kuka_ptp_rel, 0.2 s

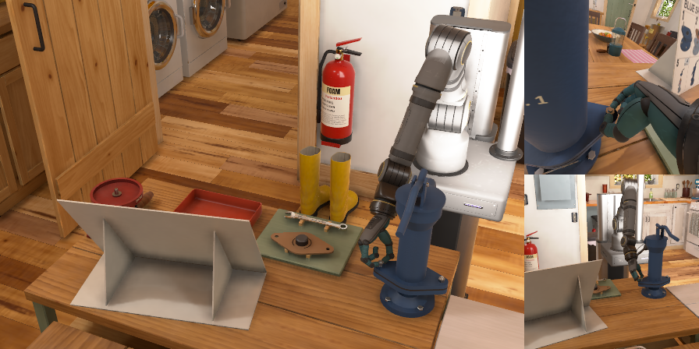R joints -3 25 -15 129 -27 -21 73, 509 -40 74, 31 43 -85, 77 -64 -4, 3, tips 15 27 89, 15 49 90, 5 36 59. Torso joints 565. Base. Camera 1649 198 1035, -77 -36 -53, -41 91 -2

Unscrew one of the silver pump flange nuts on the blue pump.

PTP_REL {A1 8.75, A2 1.71, A3 4.78, A4 -5.25, A5 -29.90, A6 -3.52, A7 7.01}
GRIP(0.0)
SET_thumb({thumb_x -0.5, thumb_y -3.3, thumb_z 1.7})
SET_index({index_x -0.6, index_y 2.2, index_z 1.7})
SET_middle({middle_x 0.1, middle_y 0.0, middle_z -1.7})
